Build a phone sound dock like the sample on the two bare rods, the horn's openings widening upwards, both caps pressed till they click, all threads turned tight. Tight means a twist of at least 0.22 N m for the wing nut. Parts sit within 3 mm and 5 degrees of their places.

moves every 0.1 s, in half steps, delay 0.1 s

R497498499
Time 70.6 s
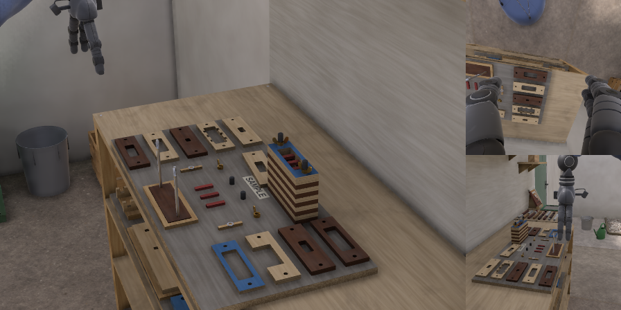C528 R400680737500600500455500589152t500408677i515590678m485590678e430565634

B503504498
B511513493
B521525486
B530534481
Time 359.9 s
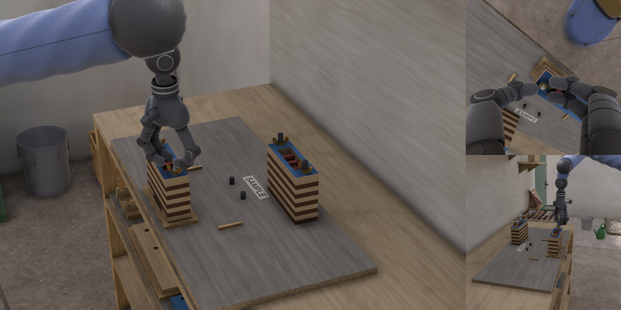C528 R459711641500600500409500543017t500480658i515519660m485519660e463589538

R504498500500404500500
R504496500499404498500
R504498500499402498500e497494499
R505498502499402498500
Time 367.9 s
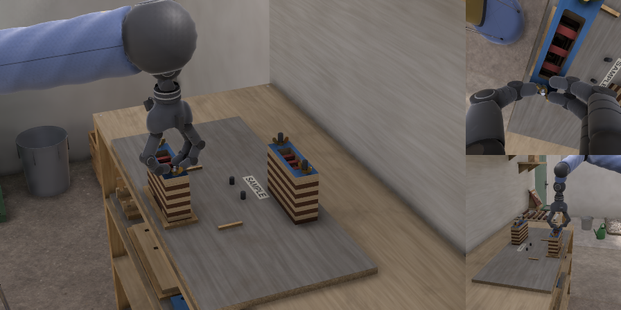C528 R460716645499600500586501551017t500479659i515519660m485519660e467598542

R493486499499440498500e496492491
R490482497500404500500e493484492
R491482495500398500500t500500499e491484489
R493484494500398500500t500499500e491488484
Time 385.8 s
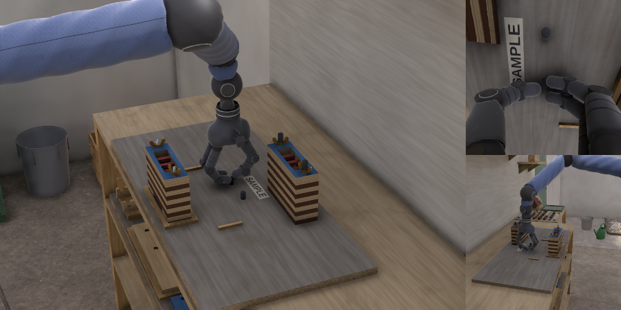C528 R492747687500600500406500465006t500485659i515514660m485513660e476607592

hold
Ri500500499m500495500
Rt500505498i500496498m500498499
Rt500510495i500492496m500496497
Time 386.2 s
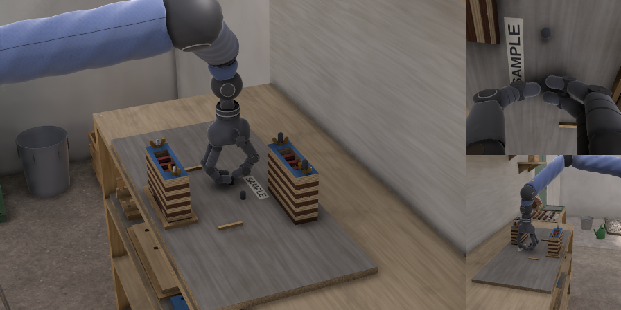C528 R492747687500600500406500465004t500484659i515513660m485508660e476607592

Rt500513493i500489495m500494495
Ri500489494
Rt500510494i500488494m500497498
Rt500510494i500486493m500498500
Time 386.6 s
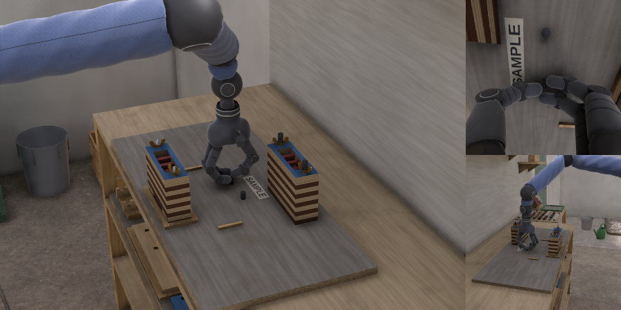C528 R492747687500600500406500465000t500487658i515514661m485503655e476607592

Rt500511494
Ri500485493m500498500
R494486500t500512493i500485492
R489462500
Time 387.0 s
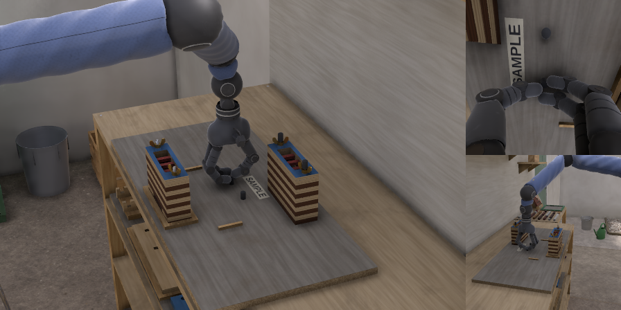C528 R492746687500600500406500465000t500487659i515515662m485502656e476606592

R474436500500496500500t500510494m500499500e493460488
R451418496500492500500t500506497i500487494m500502502e489446483
R431412494500490500500t500505497i500488494m500503502e486442477
R425410492500488500500t500506496i500488494m500502501
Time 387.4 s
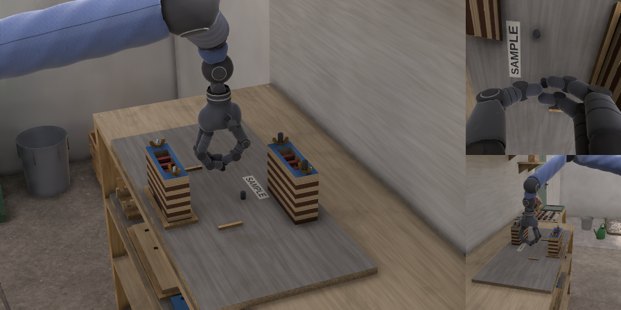C528 R483732686501600501408501461000t500487659i515514662m485503657e473595588

R427410491498488501500t500508495i500487493m500500499
R425412492498488501500t500509495i500486493m500498499
R422416493498488501500t500510494i500485492m500497499
R417420493498488501500t500512493m500497499e480446489
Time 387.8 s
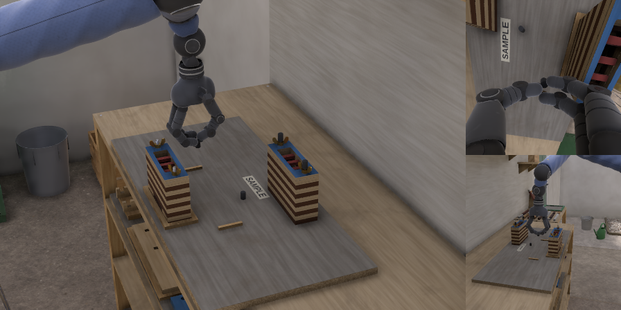C528 R468714684502600501412502453000t500487659i515514662m485502657e470584583

R412436491499486503500i500484491e481452490
R405460489499484503500t500512492i500483490m500497498
R416486491499486503500
R443506493499490503500
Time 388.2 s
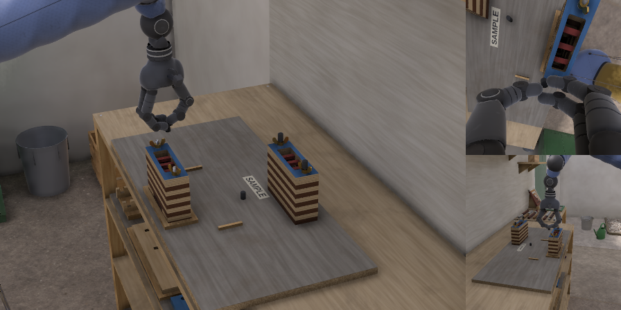C528 R450705681502600501417502444000t500487659i515514662m485501656e467576582

R469512498
R486508502t500509495i500485492m500500501
R494500502t500505497i500488494m500503502
hold
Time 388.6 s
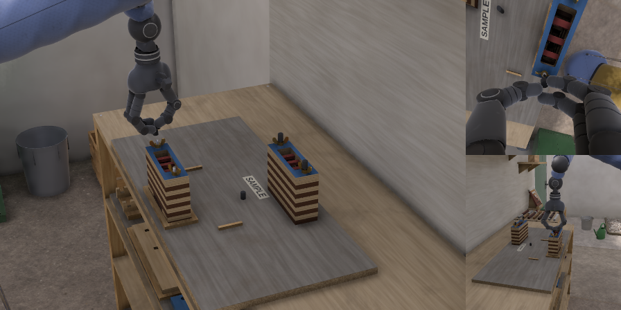C528 R446707681500600501418501442000t500487660i515514662m485502657e467577583

Rt500506497
hold
hold
hold
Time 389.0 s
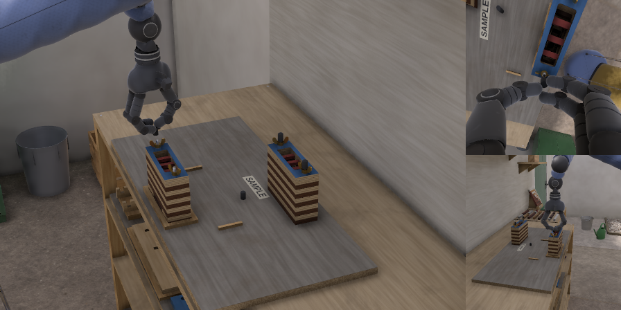C528 R446707681500600501418500442000t500487660i515514662m485504658e467577583

hold
R498504496
R501512491
R501512493
R501506497
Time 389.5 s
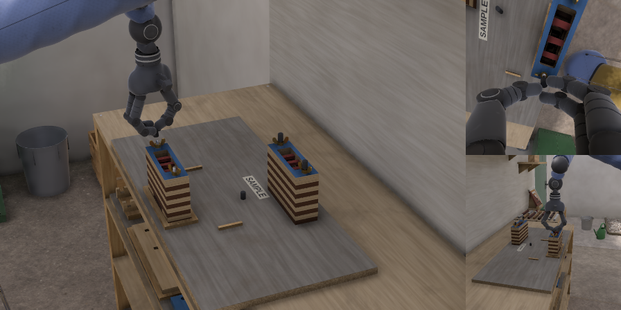C528 R446709679500600500418500442000t500487660i515514662m485504658e468579582

hold
hold
hold
R496498502
R496500502
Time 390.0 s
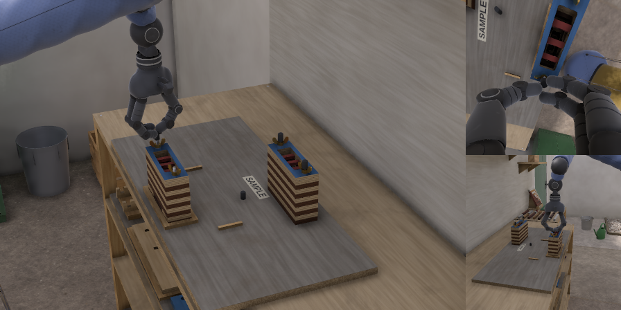C528 R447709679500600500418500442000t500487660i515514662m485504658e468579582

R496502502
R496504502
R498504501
R498502501
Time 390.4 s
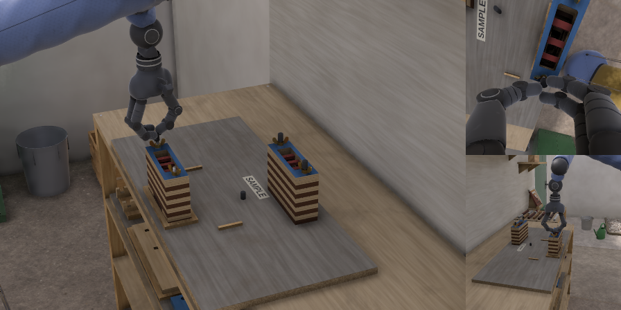C528 R447710679500600500418500442000t500487660i515514662m485504658e468580582

R496502502
R496504502
R496504502
R498504501
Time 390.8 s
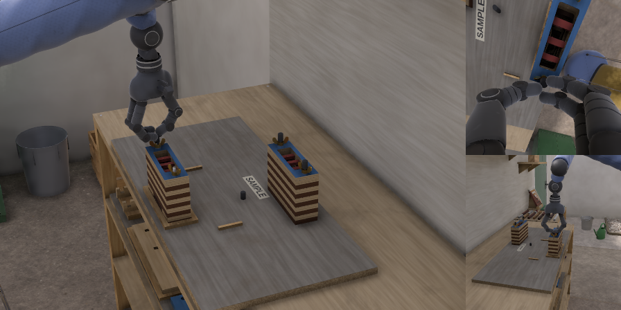C528 R447711679500600500418500442000t500487660i515514662m485504658e469580582

R498506501t500507496i500487493m500499500
R496508502t500509495i500486492m500498499
R496512502t500510494i500485491m500497498
R496512502t500511494m500497498
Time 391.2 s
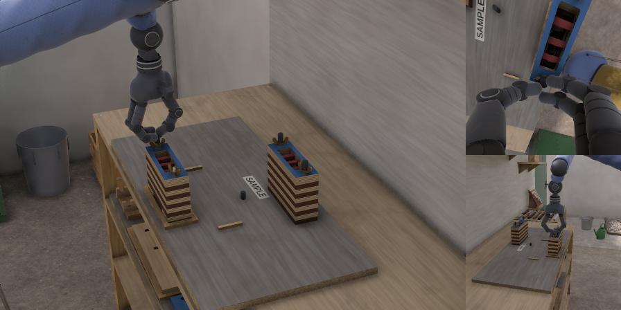C528 R447712679500600500418501442000t500486660i515514661m485502657e469581583

R498498501t500512493i500483491m500497498
hold
R496498502t500512493
hold
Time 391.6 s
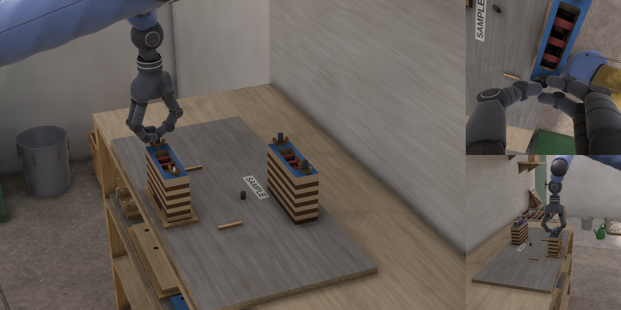C528 R447712679500600500418500442000t500487660i515514661m485501656e469581583

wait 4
R496496500
hold
R496496502t500511493i500484491m500499499
Rt500510494m500500499
Rt500508495i500486492m500501500
Rm500502501
Rm500501500
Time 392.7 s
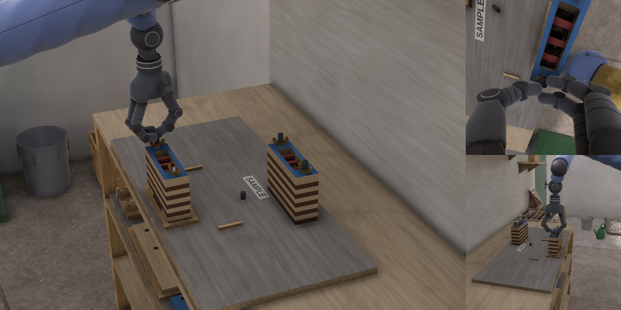C528 R447711679500600500418500442000t500487660i515514662m485502657e469581582

Rt500507496i500489494m500499500
Rt500502499i500496499m500499500
Rt500499500i500501500m500501500
Rt500498500i500502500m500502500
Rt500496500i500504500m500504500
Rt500495500i500505500m500505500
Rt500494499i500505499m500513502
Rt500496499i500502499m500512503
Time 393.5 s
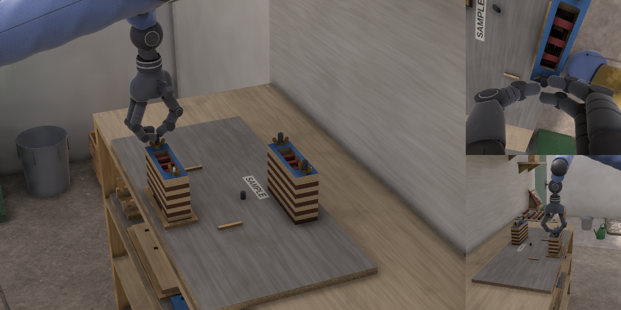C528 R447711679500600500418500442007t500482660i515518662m485506657e469581582

Rt500498499i500500499m500510503
Rt500500499i500499499
Rm500503501
hold
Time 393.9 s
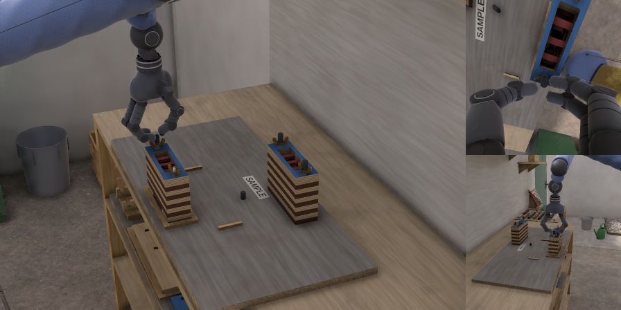C528 R447711679500600500418500442016t500480659i515519660m485518660e469581582

R498494501
R500476500
R510458498499498498500
R540456492499492498500
R571470484500488500500e493488462
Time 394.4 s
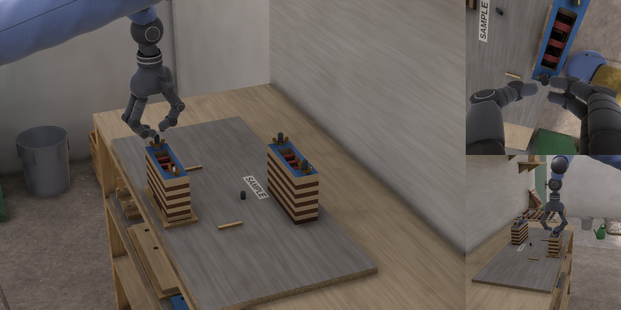C528 R449706679501600500419501441016t500480659i515519660m485518660e467577579

R589498479500488500500e500506463
R593524479500488500500e507522474
R586550482497486499500
R578560485499488498500
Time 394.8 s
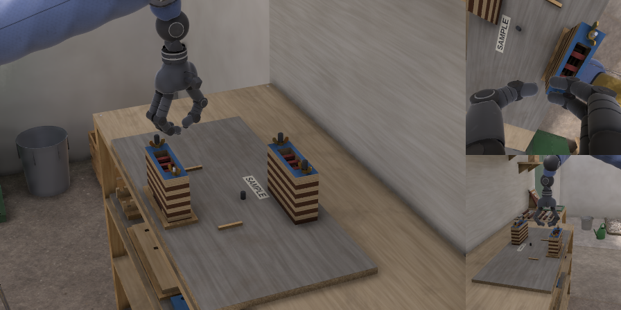C528 R467708675500600500425500434016t500480659i515519660m485518660e468580574

R572566486499488498500
R572566481501490497500
R570568482501490497500e514544497
R570568482501490497500e513542505
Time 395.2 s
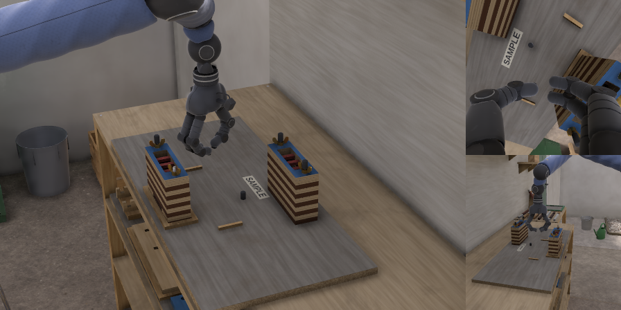C528 R484722671499600500430500428016t500480659i515519660m485518660e471589573

R566566486499490498500
R558560489501490497500
R536552492
R514538497
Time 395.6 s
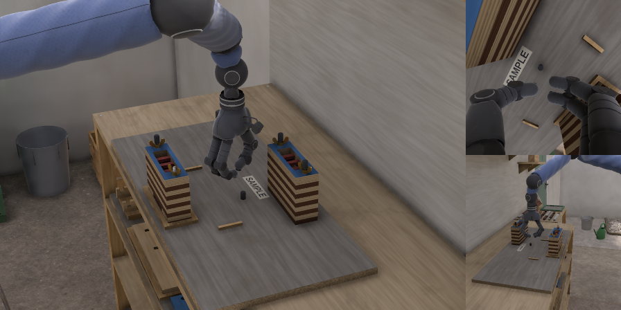C528 R497735668499600500436499423016t500480659i515519660m485518660e473597575

R501520502
R497504503499500498500
hold
hold
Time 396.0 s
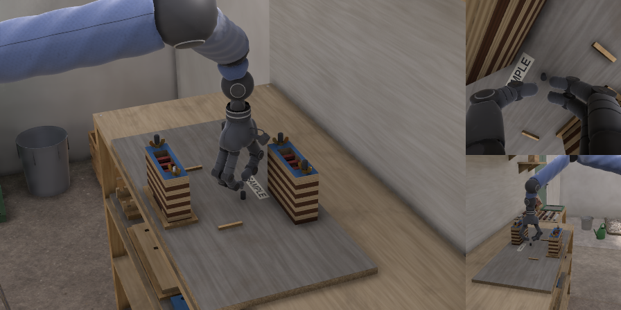C528 R498739668500600500436500423016t500480659i515519660m485518660e474599576

R497516499
R497534499
R497538499
R498526501
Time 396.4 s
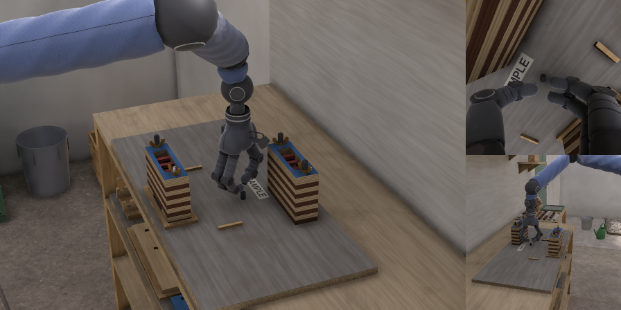C528 R498744668500600500436500423016t500480659i515519660m485518660e475602576

R496512502
hold
hold
R498496501
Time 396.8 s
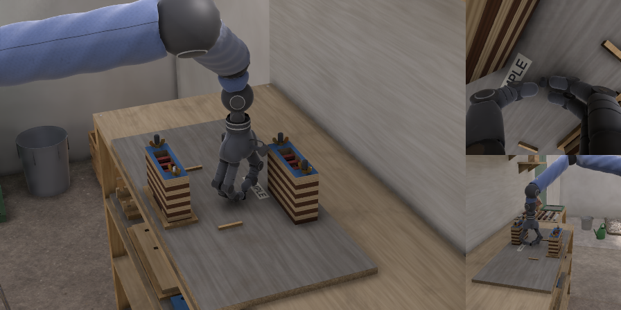C528 R498747668500600500436500423016t500480659i515519660m485518660e475604576

hold
hold
Rt500505500i500495500m500495500
hold
Rt500505500i500495500m500495500
